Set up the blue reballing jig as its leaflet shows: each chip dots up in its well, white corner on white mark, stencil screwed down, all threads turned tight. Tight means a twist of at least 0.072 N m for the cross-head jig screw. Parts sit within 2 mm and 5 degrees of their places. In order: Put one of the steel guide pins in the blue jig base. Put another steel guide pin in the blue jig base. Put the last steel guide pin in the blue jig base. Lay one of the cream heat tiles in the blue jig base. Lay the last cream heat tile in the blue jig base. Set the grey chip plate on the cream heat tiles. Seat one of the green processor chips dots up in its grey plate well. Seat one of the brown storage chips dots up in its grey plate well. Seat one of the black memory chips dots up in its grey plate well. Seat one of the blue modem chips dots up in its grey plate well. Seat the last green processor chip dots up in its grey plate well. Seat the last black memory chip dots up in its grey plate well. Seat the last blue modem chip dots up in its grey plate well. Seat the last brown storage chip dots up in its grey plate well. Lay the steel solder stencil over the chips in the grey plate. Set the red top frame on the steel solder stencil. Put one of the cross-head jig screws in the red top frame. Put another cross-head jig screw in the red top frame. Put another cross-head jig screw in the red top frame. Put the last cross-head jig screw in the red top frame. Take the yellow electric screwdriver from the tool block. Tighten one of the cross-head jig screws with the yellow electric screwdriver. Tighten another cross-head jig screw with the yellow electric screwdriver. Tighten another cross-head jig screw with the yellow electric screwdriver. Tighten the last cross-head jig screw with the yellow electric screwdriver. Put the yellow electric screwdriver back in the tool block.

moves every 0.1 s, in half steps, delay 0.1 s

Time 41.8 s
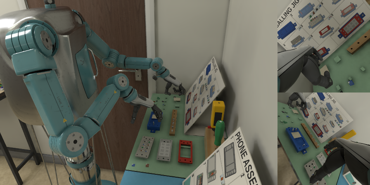C527 R500627438500600500599500512096t515488623i521606624m504606625e439600375 L548644524501600499403501523028t516483607i516423608m506457574e453588547

L520520528
L506522508
hold
hold
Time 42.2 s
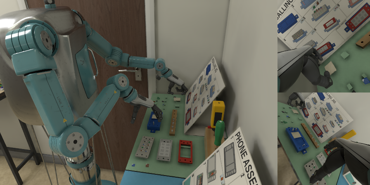C527 R500627438500600500599500512096t515488623i521606624m504606625e439600375 L552647530502600500403502523028t516483607i516423608m506457574e458585547

hold
hold
L500518500
L500534500
L499538499
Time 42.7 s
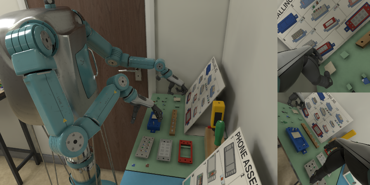C527 R500627438500600500599500512096t515488623i521606624m504606625e439600375 L552648530502600500403502523028t516483607i516423608m506457574e458585546

L500532500
L500520500
hold
L500500500
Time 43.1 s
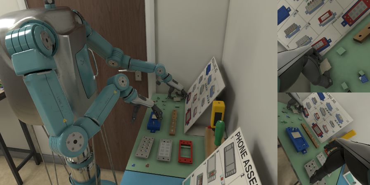C527 R500627438500600500599500512096t515488623i521606624m504606625e439600375 L552655529502600500403502523028t516483607i516423608m506457574e460585543

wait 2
Lt500494500i500505500
L500500500
Li501505500
Li501505500
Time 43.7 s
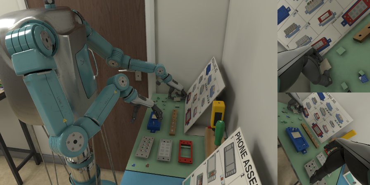C527 R500627438500600500599500512096t515488623i521606624m504606625e439600375 L552655529502600500403502523022t516479607i516427608m506457574e460585543

Lt500503499i500501499
Lt500501499i500503499m500500499
Lt500498499m500500497
Li500503499
